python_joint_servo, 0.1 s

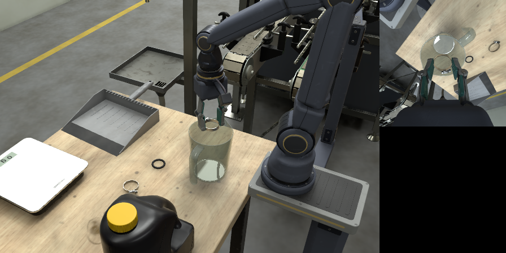R joints -13 -11 -13 135 -3 59 41, 329 -7 180, -5 0 -100, 64 77 -3, 40. Camera -18 732 782, 39 -70 -60, -88 -48 0
arm.servo_j([-0.230, -0.187, -0.232, 2.352, -0.051, 1.024, 0.722])
arm.gripper.move(0.040)

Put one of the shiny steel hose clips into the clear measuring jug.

arm.servo_j([-0.229, -0.178, -0.234, 2.365, -0.050, 1.002, 0.719])
arm.gripper.move(0.031)
